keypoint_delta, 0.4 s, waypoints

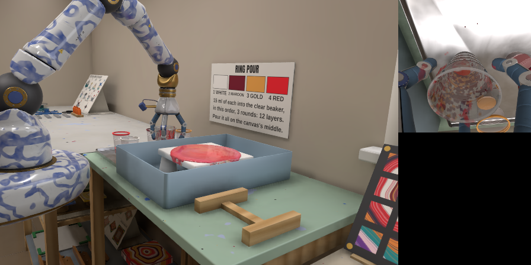R -109 227 1084, -1 100 -1, 6 1 100, 95, tips 0 -56 147, 48 28 146, -48 28 146. Base. Camera 290, 1 18 98, 100 -4 0

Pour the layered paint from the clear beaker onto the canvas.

R500491500499500495500501504t500499500i501501500m500500500 B500500500
